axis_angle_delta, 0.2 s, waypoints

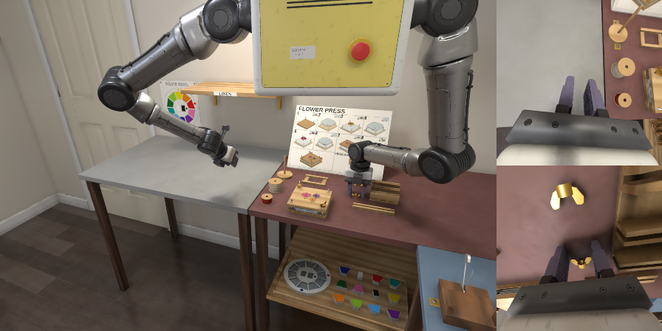R 339 -160 15, 0 0 -100, -21 -98 0, 40. L 297 328 141, 67 -23 -71, -33 -94 0, 20. Base. Camera -744 14 633, 88 21 -43, 21 -98 -5

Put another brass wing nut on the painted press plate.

right position: 0.0 0.0 0.1; gripper: 2.5
left position: 0.0 0.0 0.0; rotation: -0.90 0.13 0.42 0.6
base: 0.0 -0.1 0.0
